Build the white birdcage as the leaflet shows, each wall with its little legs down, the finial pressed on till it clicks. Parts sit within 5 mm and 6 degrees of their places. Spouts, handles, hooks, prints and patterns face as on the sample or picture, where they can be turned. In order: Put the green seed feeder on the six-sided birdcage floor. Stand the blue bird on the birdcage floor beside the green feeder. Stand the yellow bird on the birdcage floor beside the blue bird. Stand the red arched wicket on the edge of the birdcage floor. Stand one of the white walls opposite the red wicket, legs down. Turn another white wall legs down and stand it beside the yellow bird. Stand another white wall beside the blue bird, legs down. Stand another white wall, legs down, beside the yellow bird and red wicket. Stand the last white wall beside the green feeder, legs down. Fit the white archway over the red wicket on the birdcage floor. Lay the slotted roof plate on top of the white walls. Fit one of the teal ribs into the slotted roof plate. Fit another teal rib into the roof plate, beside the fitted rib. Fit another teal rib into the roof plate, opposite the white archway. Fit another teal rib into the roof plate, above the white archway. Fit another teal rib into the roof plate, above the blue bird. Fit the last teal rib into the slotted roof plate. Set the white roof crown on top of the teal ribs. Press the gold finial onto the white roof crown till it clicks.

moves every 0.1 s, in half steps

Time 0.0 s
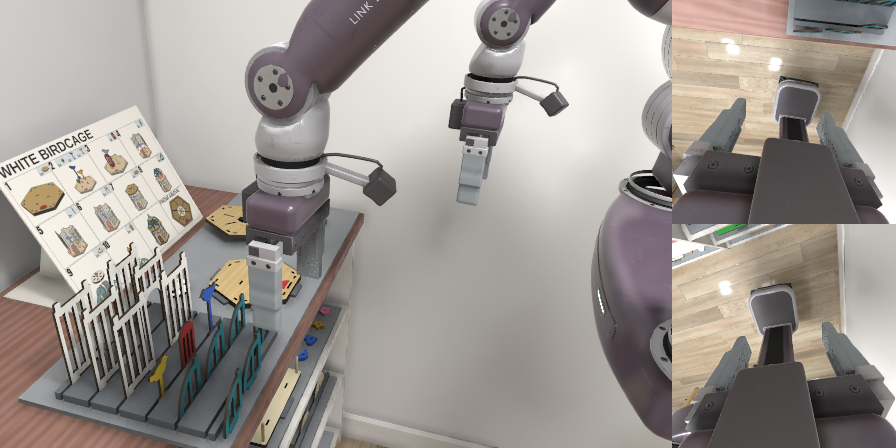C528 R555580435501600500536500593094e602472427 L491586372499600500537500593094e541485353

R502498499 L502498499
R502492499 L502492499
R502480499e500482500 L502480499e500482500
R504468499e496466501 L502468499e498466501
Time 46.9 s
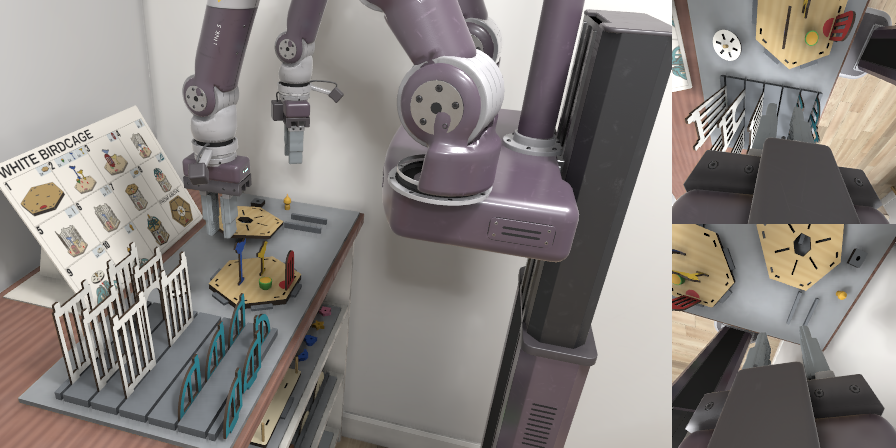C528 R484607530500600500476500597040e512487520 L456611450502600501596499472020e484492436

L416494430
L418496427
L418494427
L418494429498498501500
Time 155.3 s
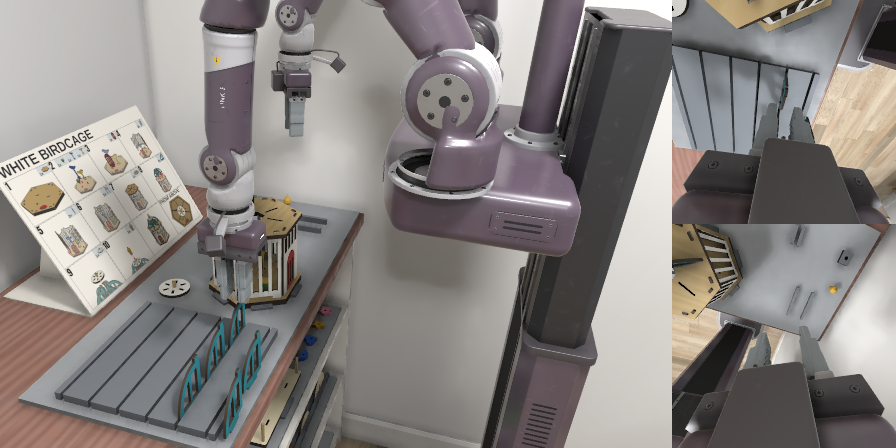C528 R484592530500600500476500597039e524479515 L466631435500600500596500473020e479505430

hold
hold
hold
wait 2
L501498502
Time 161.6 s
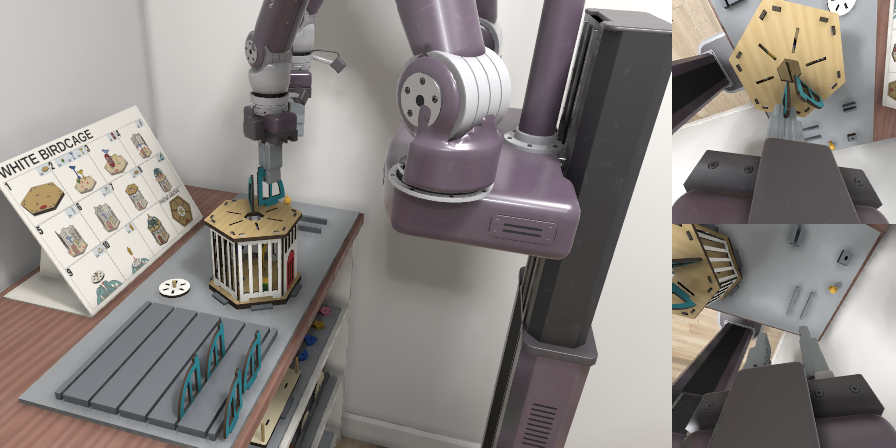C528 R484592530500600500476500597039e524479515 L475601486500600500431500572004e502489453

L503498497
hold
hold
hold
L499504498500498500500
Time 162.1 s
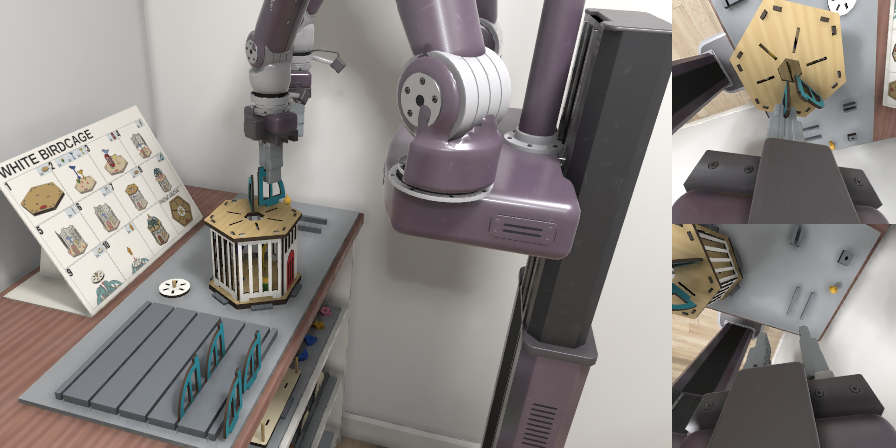C528 R484592530500600500476500597039e524479515 L475601486500600500431500572004e503489453

L499510498
L499510498
L499508498
L501506498
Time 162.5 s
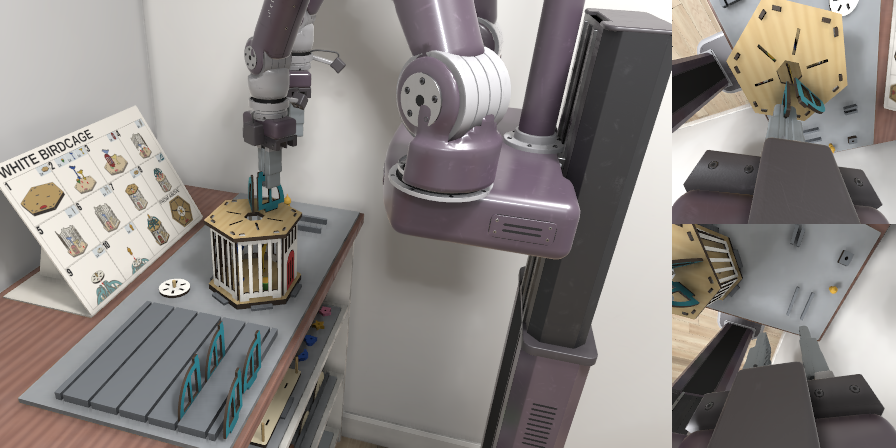C528 R484592530500600500476500597039e524479515 L475603486500600500430500572004e502491453

L502506499
L502506499
L501506498
hold
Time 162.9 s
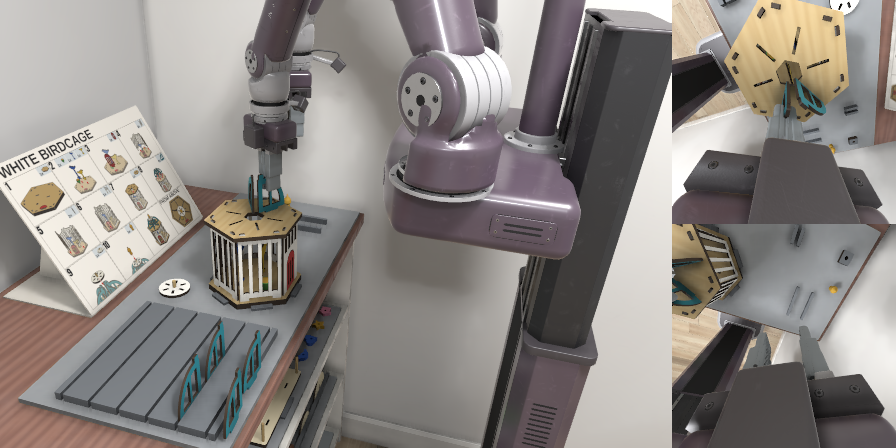C528 R484592530500600500476500597039e524479515 L475604486500600500430500572004e501492454

hold
hold
L501506498
L501510498
L501512496
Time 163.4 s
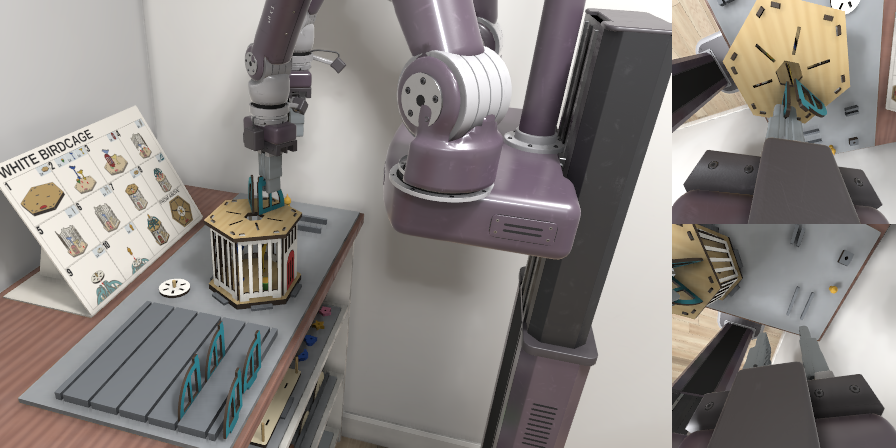C528 R484592530500600500476500597039e524479515 L475605487500600500430500572004e501493454

L501512496
hold
hold
L501506496500500500500
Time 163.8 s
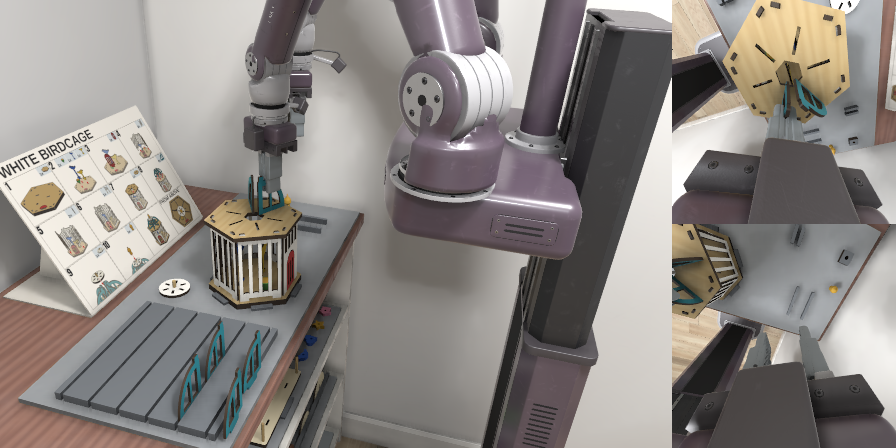C528 R484592530500600500476500597039e524479515 L475605487500600500430500572004e501493454

L501502496
L501500496
hold
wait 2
L503500495
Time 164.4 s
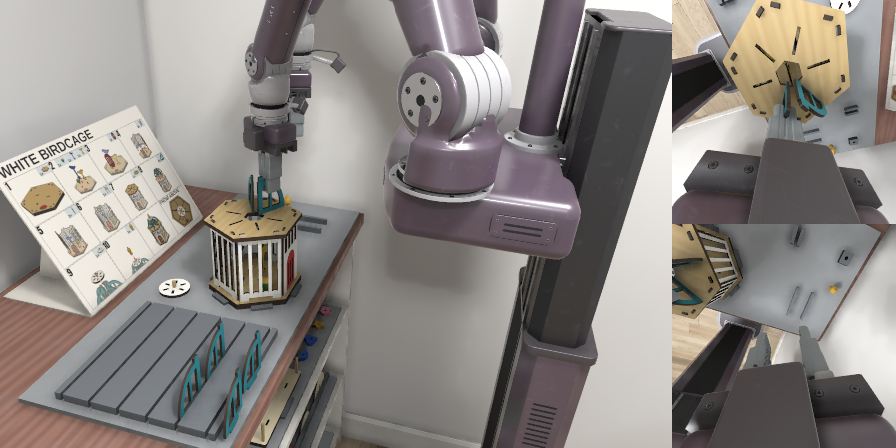C528 R484592530500600500476500597039e524479515 L475605486500600501430499572004e501493454

hold
L503500495500500500516
hold
hold
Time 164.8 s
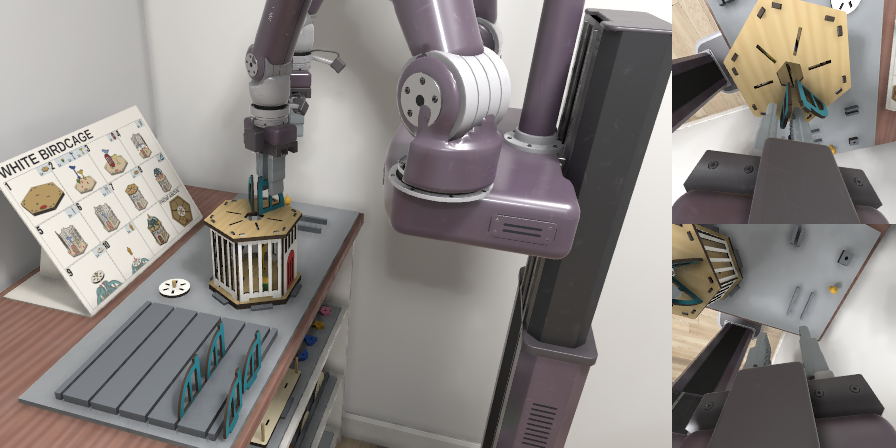C528 R484592530500600500476500597039e524479515 L475606486500600501430499572020e501492454

hold
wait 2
L500488500
L501472498
L502452493
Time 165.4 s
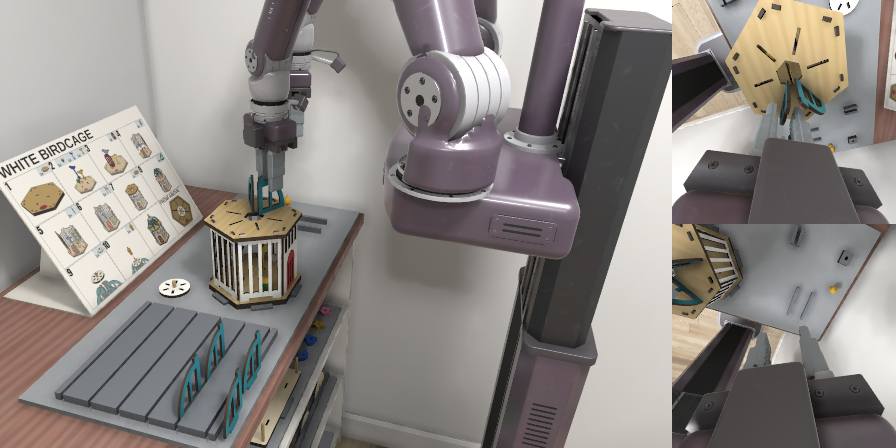C528 R484592530500600500476500597039e524479515 L475603486500600501430499572020e502491453

L501438487500498500500
L501444460500492500500
L502466433500488500500
L500500417498486499500
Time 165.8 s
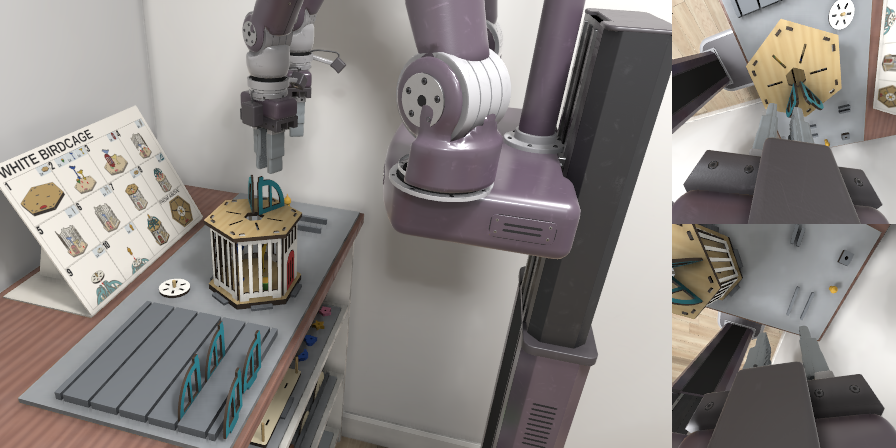C528 R484592530500600500476500597039e524479515 L475592478499600501427499568020e505482445

L499530407498484499500
L500544404500482500500
L503546406498482501500
L501546406498484501500
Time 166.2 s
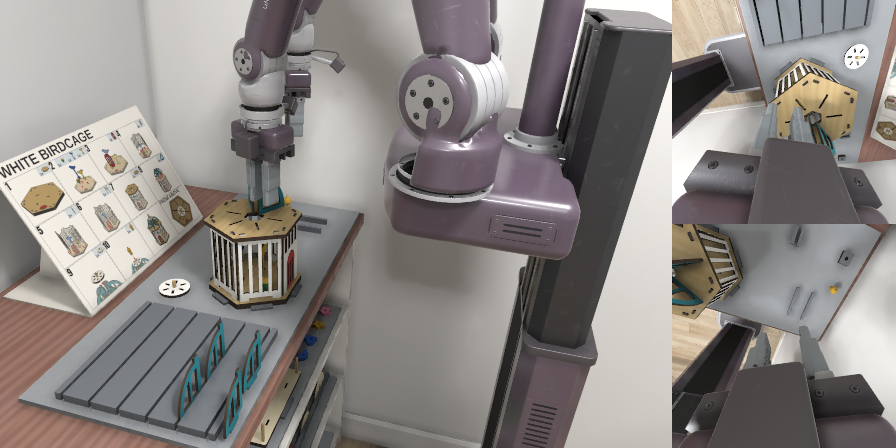C528 R484592530500600500476500597039e524479515 L475600458500600501418500558020e501483437

L501546406498484501500
L503546406498484501500
L503546406498484501500
L503546406498484501500
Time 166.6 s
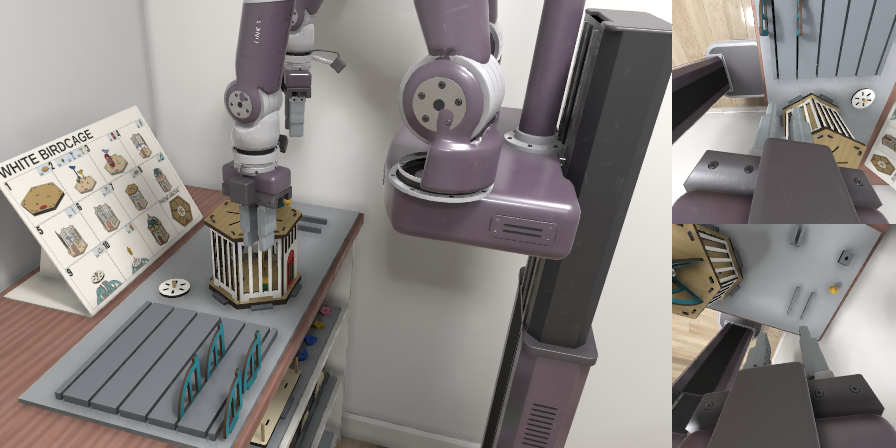C528 R484592529500600500476500597039e524479515 L474611438500600501412500548020e494487429

L503548406498482501500
L503548406498482501500
Re498500501 L502546410499484502500e478542436
L502548425501488502500
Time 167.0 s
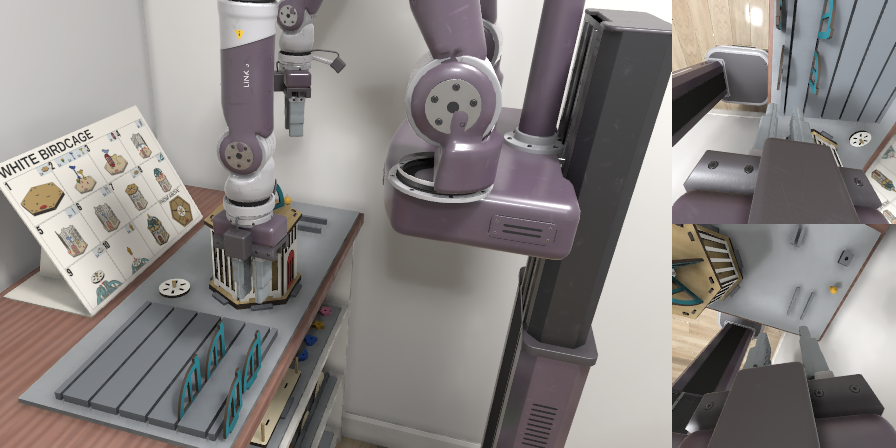C528 R484592529500600500476500597039e524479515 L475621418500600500407500536020e486495417

L501546444500490500500
L500536469
L499526490e489528491
Re498500501 L499514498e490514501
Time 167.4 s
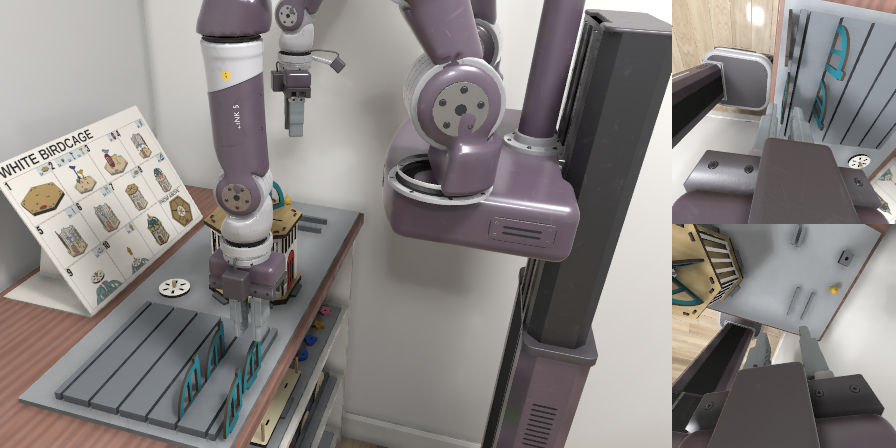C528 R484592529500600500476500597039e524479515 L475630410500600500405500532020e480503410

L502504499
hold
hold
hold
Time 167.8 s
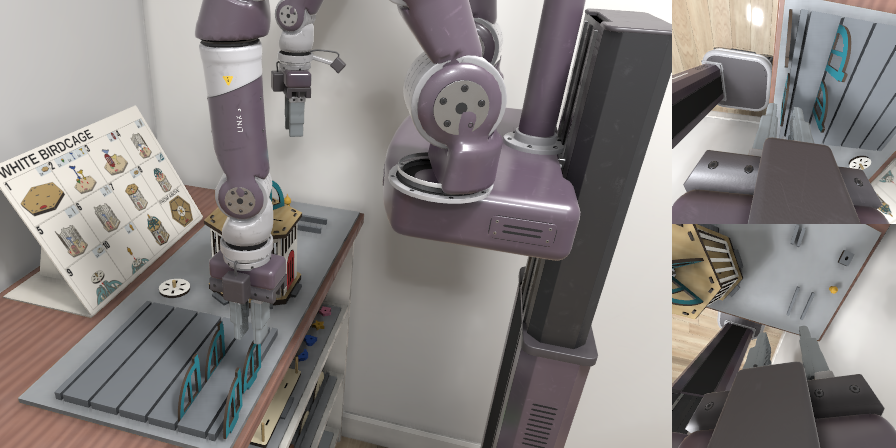C528 R484592529500600500476500597039e524479515 L475631410500600500405500532020e480504410

hold
L501500502
hold
L501498502
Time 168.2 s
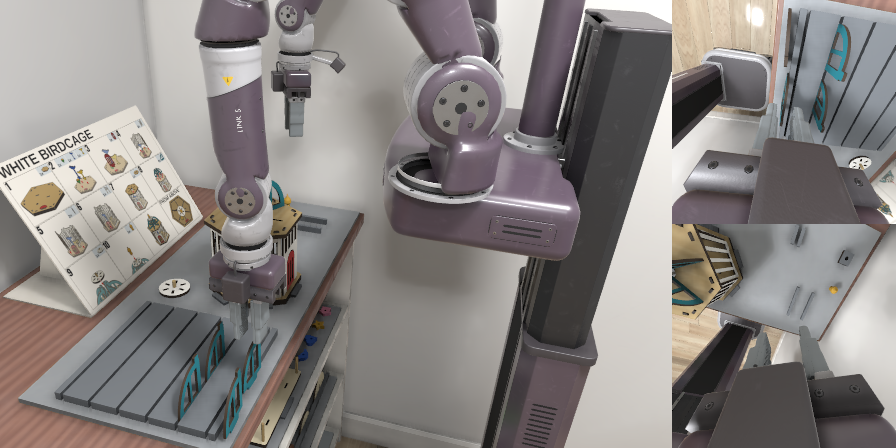C528 R484592529500600500476500597039e524479515 L474631411500600500405500532020e480504411

hold
hold
hold
L502510499
L502522499501500502500
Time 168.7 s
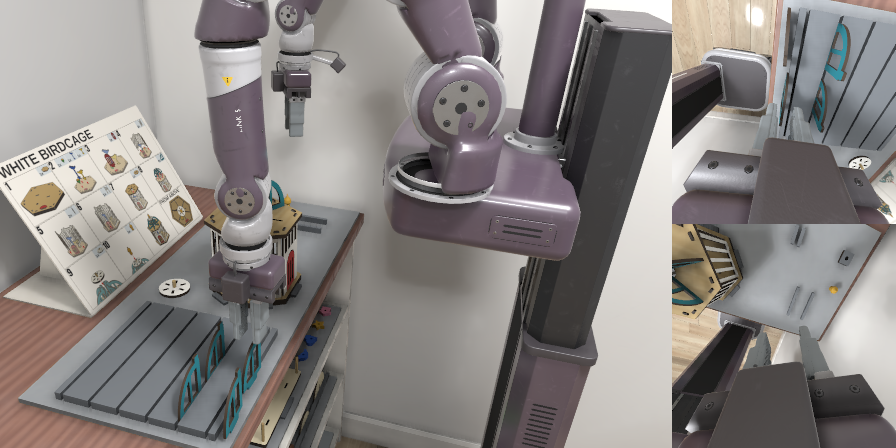C528 R484592529500600500476500597039e524479515 L474632411500600500405500532020e479505411

L502534499
L502538499
R502498499 L502534499
L502524499
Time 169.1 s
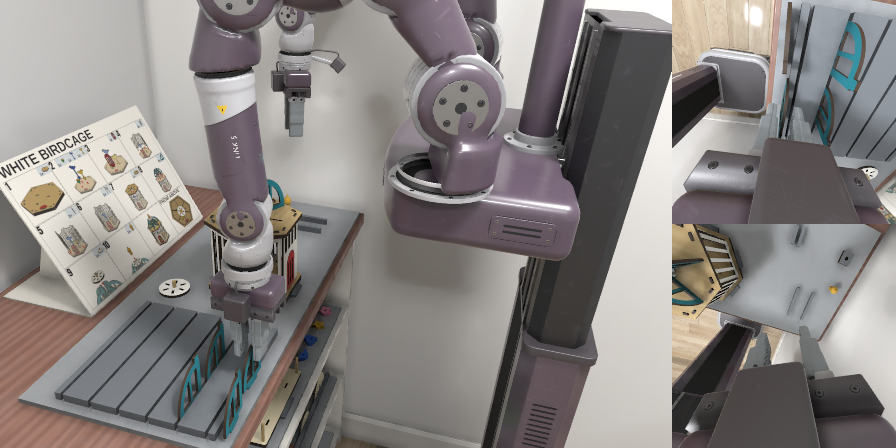C528 R484592529500600500476500597039e524479515 L474640411500600500405500532020e476513411

L502512499
hold
hold
L502498501501500502480
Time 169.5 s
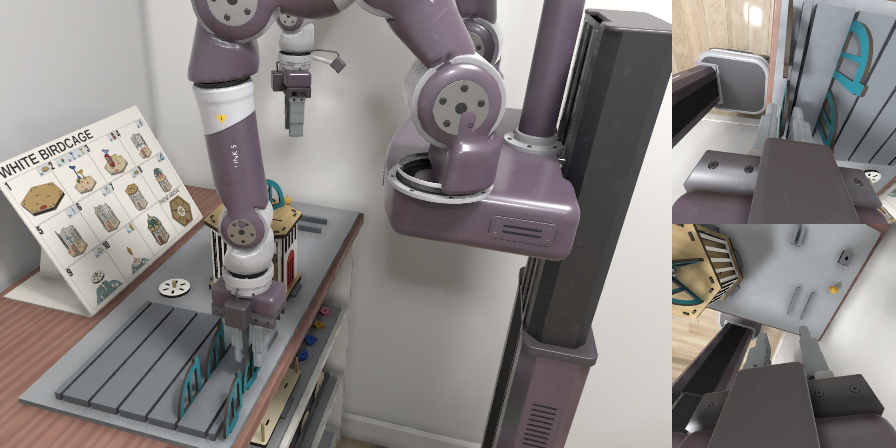C528 R484592529500600500476500597039e524479515 L474641411499600500405499532020e476515411

hold
hold
hold
hold
hold
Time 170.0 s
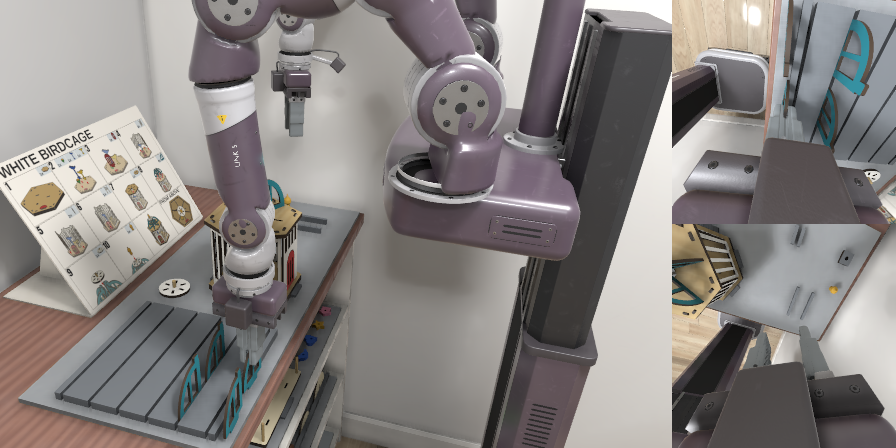C528 R484592529500600500476500597039e524479515 L474641411499600500405499532004e476515411

L500486500
L500472500
L502452499
L502434499
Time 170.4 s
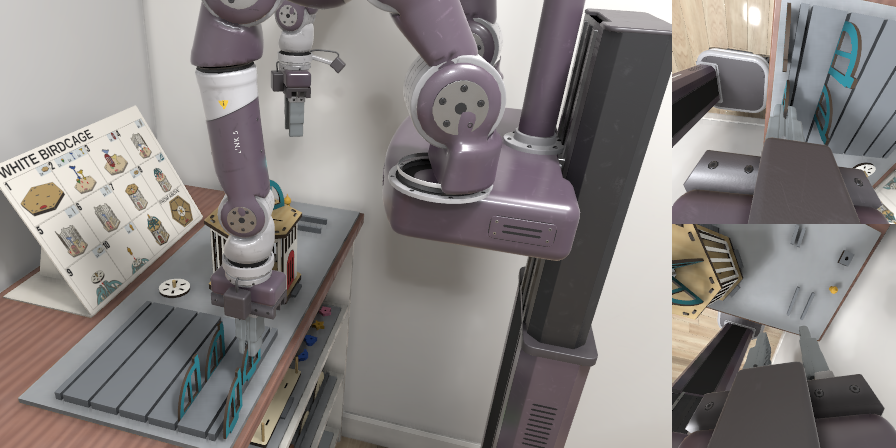C528 R484592529500600500476500597039e524479515 L474635411498600500405498532004e478509411

Re502500499 L501422502499502498500e520426505
L500418508499506498500
L496420524499514498500
L492426540499524498500e550438530
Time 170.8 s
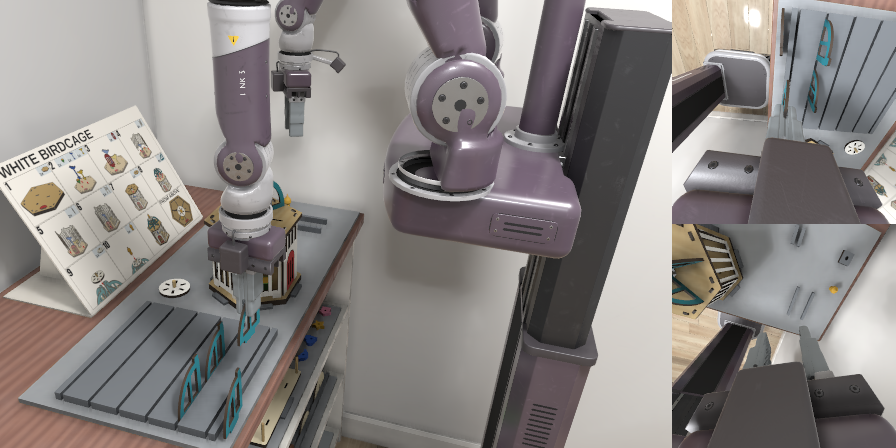C528 R484592529500600500476500597039e524479515 L474618413499600500407499537004e485492413

L488438561500538500500e546454539
L485450581500550500500
L481460590501556498500
L481468595501558498500
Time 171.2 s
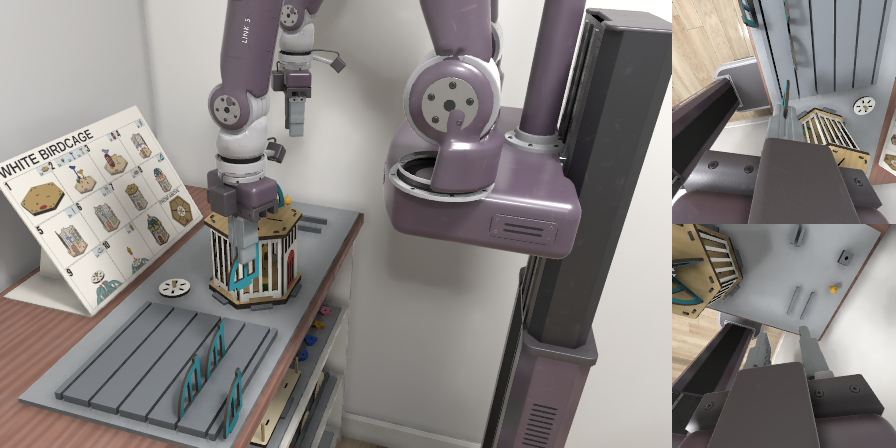C528 R484592529500600500476500597039e524479515 L470607429499600499425500566004e493484423

L481472597502558499500
L481472597502558499500
L481470597502558499500
L481470597501560498500
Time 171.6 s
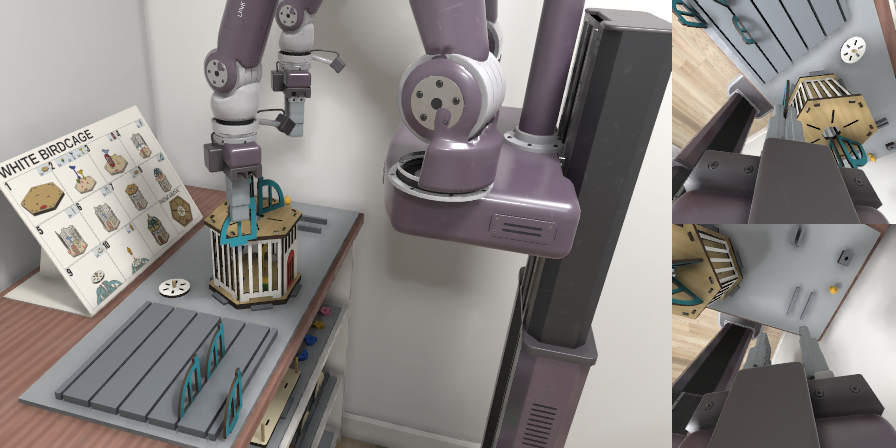C528 R484592529500600500476500597039e524479515 L465600450499600499460500592004e496483433

L479470597501560498500
L479472595502558499500
L481472595502558499500
L481478590502556499500
